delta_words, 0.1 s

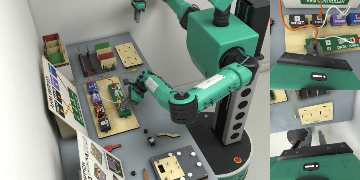R -42 885 1615, -13 99 -4, -32 0 95, 25. L -121 1075 1085, -64 77 -3, -5 0 100, 11. Base. Camera 1143, -4 67 74, 100 6 0

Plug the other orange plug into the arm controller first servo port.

R left 1 L left 1 down 2 tipaway 0 close 11 B500500500
